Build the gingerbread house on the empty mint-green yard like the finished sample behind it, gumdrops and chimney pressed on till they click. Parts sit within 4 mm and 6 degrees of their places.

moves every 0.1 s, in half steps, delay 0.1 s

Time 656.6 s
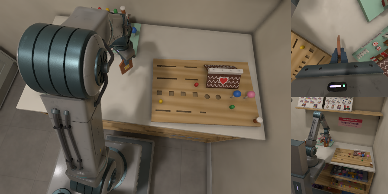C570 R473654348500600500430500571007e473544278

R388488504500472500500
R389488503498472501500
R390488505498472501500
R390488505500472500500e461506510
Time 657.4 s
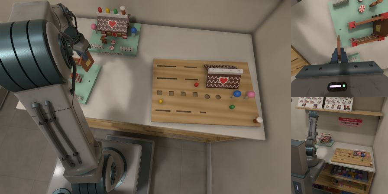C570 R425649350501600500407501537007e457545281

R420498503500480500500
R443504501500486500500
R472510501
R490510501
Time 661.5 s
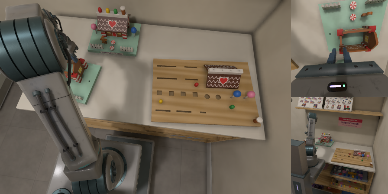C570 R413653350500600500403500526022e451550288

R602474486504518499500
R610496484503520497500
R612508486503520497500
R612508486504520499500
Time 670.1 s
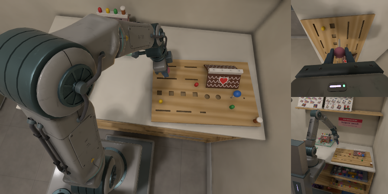C570 R521646332534594499501501600034e470539271

R388494514
R388496514
R390496516
R390496516
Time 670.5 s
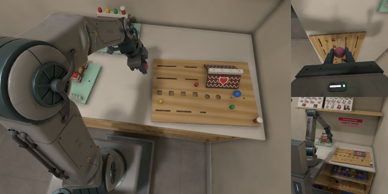C570 R497645335534594499501501600034e462538268

R391494515
R390496513500498500500
R388496514
R390496516
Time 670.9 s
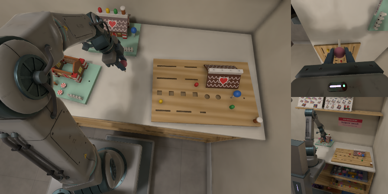C570 R473644338535594499500501600034e455538268

R390496516e459512511
R390496516e456514514
R388494514
R391496515
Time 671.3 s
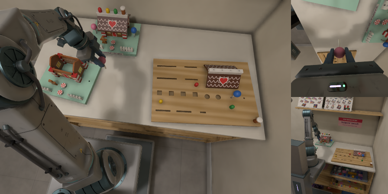C570 R449643342535594499500501600034e447541270

R391496515
R388496514
R388496514498498501500
R390496516
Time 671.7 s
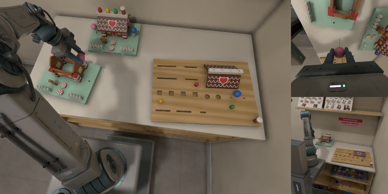C570 R426642345535594499500501600034e438545275

R391496515
R390496513
R391494515
R390496516
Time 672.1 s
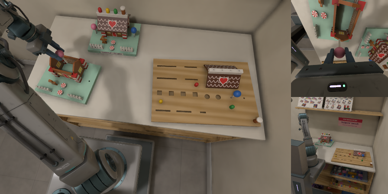C570 R402641348534594499499502600034e427552280

R388496514
R388498514
R391506515
R398522514501498502500
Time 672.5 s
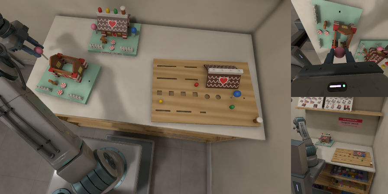C570 R378640352534594498499502600034e415565286

R420554511
R446582507
R473598505
R493596504
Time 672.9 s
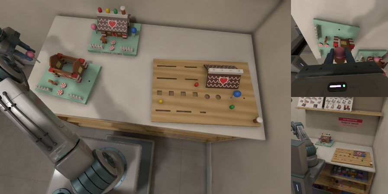C570 R362653354534594499499502600034e403583292

R503580500e485526505
R503560500500500500500
R500536500
R500520500
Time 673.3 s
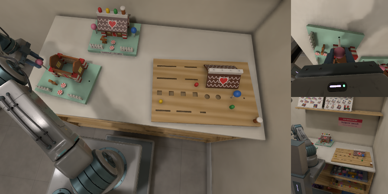C570 R362669354534594499499502600034e400590293

hold
R500502500
hold
hold
hold
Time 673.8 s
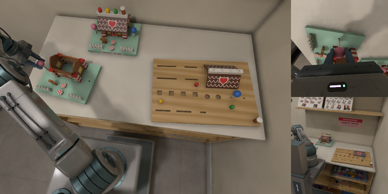C570 R362671354534594499499502600034e400591294

R500492500501500504500
R500486500502500511500
R502490499502500514500
R503498497502500511500
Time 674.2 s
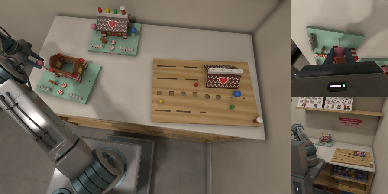C570 R362669354529596500499500600034e401588293

R502506499501500507500
R500510500
R500510500
hold
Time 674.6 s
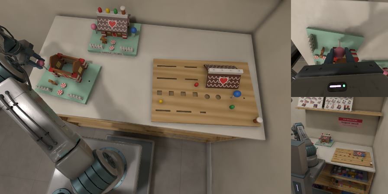C570 R362670354525597501498500600034e404584293

hold
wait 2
R503502500500500503500
R504504499500500506500
R503506500501500504500
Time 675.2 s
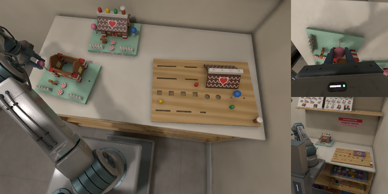C570 R362671354524597501498500600034e404584293

R500506500
R500510500
R501514502
R503516500
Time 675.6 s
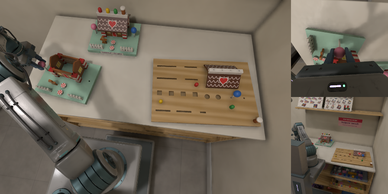C570 R363673354523597501498499600034e404583293

R500522500
R500526500
R500530500
hold
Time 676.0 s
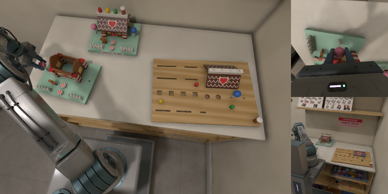C570 R363673354522597502498499600034e404584293

hold
R500528497
hold
R500526497
R502514499
R500500500
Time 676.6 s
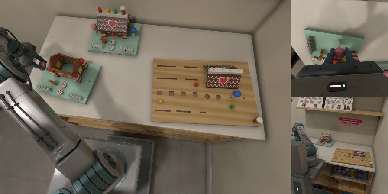C570 R363673354522597502498498600034e404584293

R500490500500500500500
R502480499
R502482499
hold
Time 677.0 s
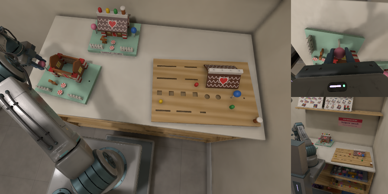C570 R363672354523597502498498600034e405583293

hold
hold
R499500498
R497500500498500501500
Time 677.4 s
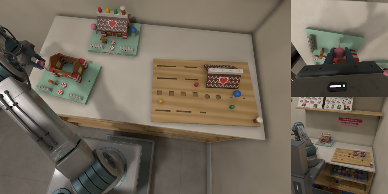C570 R363671354523597502498498600034e405582293

hold
hold
hold
R502504499
R503510500
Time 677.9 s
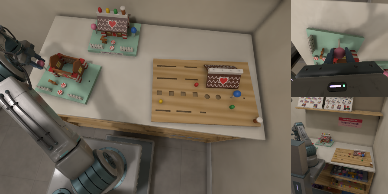C570 R362671354522598501498499600034e405583293

R503514500
R501516502
R500518500
R500518500
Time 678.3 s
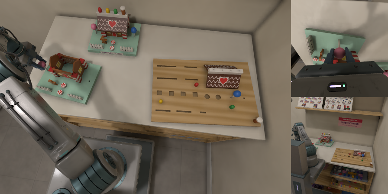C570 R363673354522598501498499600034e404584293

R500524500
R500528500
hold
hold
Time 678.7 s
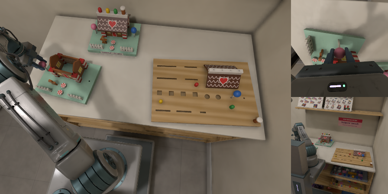C570 R363674354522598502498498600034e404584294

hold
R500512497
R502500499
R502488499500500500500
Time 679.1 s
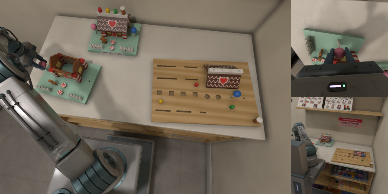C570 R363674354522598502498498600034e404584294

R502480499
R500482500
hold
hold
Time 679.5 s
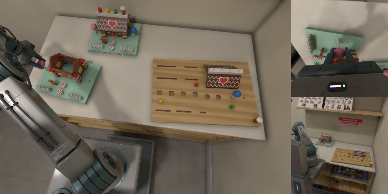C570 R363671354522598502498498600034e405582293

hold
R500490500
R500484500
R499488498
R497502497497500500500
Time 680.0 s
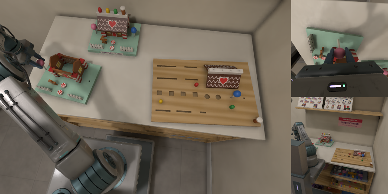C570 R363669354522598502498498600034e405581293

R496510498
R500512500
R502508499
hold
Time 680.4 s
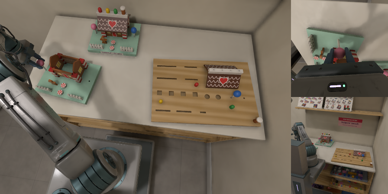C570 R362670354522597501498500600034e405583293

R500502500
hold
hold
hold
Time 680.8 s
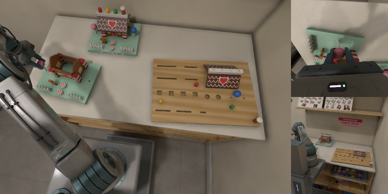C570 R362671354522598501498499600034e405583293

R502504499
R504510499
R503514500
R501514502
R500518500
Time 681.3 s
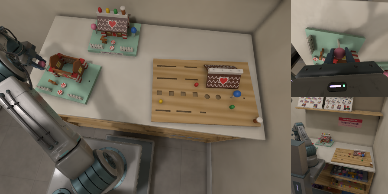C570 R363673354522598501498499600034e405583293

R502520499
R502524499
R500526500
R499526498
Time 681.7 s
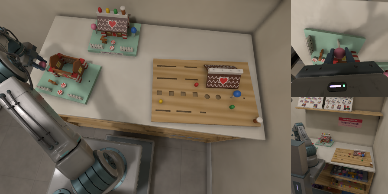C570 R363674354522598502498499600034e405584294

hold
hold
R500512497
R502498499
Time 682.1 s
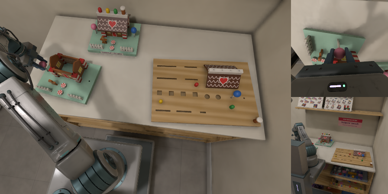C570 R363674354522598502499498600034e404584294

R502488499500500500500
R502480499
R500482500
hold
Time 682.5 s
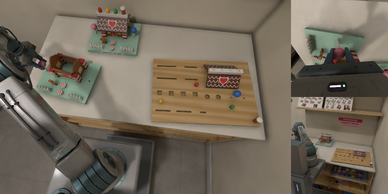C570 R363672354522598502498498600034e405582293

hold
hold
R500490500
R500484500
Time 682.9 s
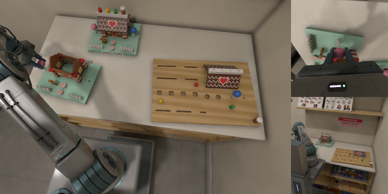C570 R363671354522597502498499600034e405582293

R499488498
R496502498498500501500
R496510498
R499512498
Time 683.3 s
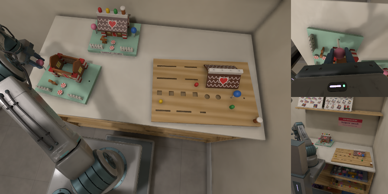C570 R363669354522598501498499600034e405582293

R500508500
R500504500
R500502500
hold
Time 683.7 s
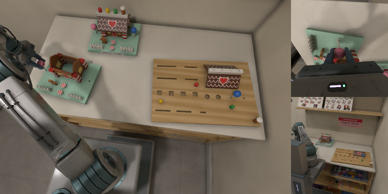C570 R362671354522598501498499600034e405582293

hold
R503504500
R504510499
R504514499
R502516499
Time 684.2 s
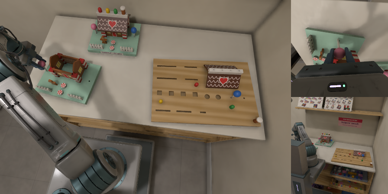C570 R363673354522598501498499600034e405583293

R500518500
R500518500
R500522500
R500526500
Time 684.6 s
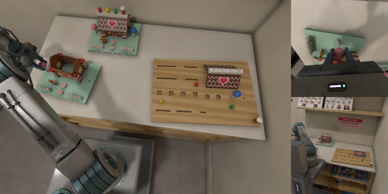C570 R363674354522598501498499600034e405584294

hold
hold
hold
R499510498
R499498498
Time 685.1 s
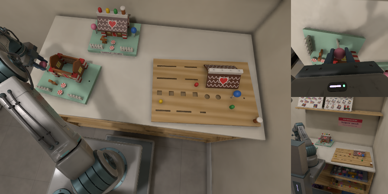C570 R363674354522598502499498600034e405584294

R502486499500500500500
R503478500
R503482500
hold
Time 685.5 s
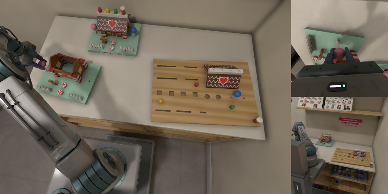C570 R363672354522598502498498600034e405582293

R500500500
hold
hold
R500502500502500496500
R500502500504500489500
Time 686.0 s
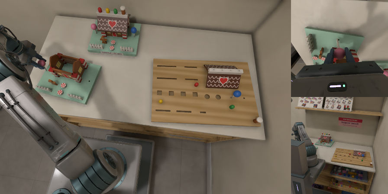C570 R363671354522598502498498600034e406582293

R499502498507500483500
R500502500507500481500
R502502499507500481500
R502502499506500482500
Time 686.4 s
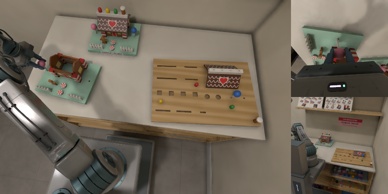C570 R363672354532595505498495600034e401586292

R502502499505500485500
R500502500504500489500
hold
hold
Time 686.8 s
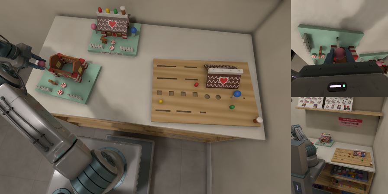C570 R364672354542590509498491600034e397590290

hold
R502502499
R503504500502500499500
R501506502
